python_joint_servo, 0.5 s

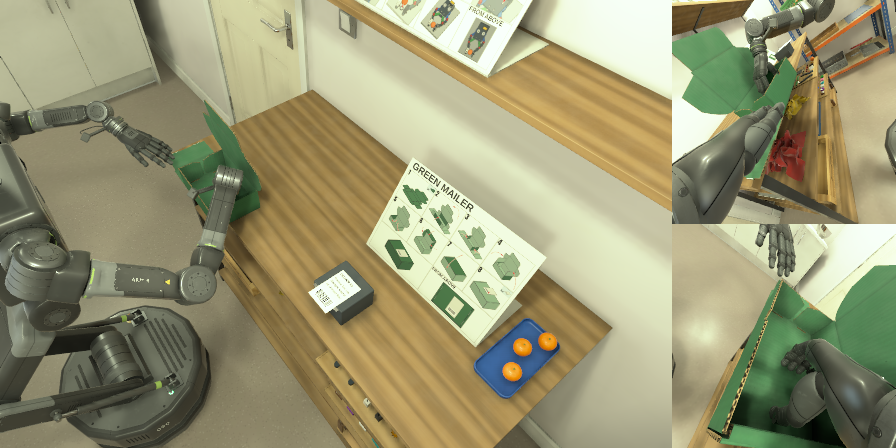R joints 56 20 -47 84 70 -76 -34, 518 -23 837, 2 1 -100, 21 98 1, 62, tips 9 8 123, 21 85 125, 4 85 125, -12 86 122, -27 88 109. L joints 6 69 -10 112 106 -52 -53, 390 281 840, 11 -23 -97, -43 86 -26, 30, tips 55 -104 75, 27 -143 97, 4 -153 102, -18 -145 98, -40 -123 85. Torso joints 251. Base. Camera 204 -1021 1932, 38 51 -78, 80 -60 0
right.servo_j([0.981, 0.348, -0.824, 1.467, 1.219, -1.334, -0.596])
right.gripper.move(0.062)
right.move_thumb(0.009, 0.008, 0.123)
right.move_index(0.021, 0.085, 0.125)
right.move_middle(0.004, 0.085, 0.125)
right.move_ring(-0.012, 0.086, 0.122)
right.move_little(-0.027, 0.088, 0.109)
left.servo_j([0.101, 1.210, -0.182, 1.958, 1.855, -0.916, -0.921])
left.gripper.move(0.030)
left.move_thumb(0.055, -0.104, 0.075)
left.move_index(0.027, -0.143, 0.097)
left.move_middle(0.004, -0.153, 0.102)
left.move_ring(-0.018, -0.145, 0.098)
left.move_little(-0.040, -0.123, 0.085)
torso.move(0.251)
base.move(0.000, 0.000, 0.000)

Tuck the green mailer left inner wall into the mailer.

right.servo_j([0.947, 0.355, -0.820, 1.457, 1.229, -1.306, -0.623])
right.gripper.move(0.061)
right.move_thumb(0.015, 0.009, 0.124)
right.move_index(0.021, 0.086, 0.125)
left.servo_j([0.541, 1.094, -0.318, 1.823, 1.808, -1.155, -0.768])
left.move_ring(-0.017, -0.145, 0.097)
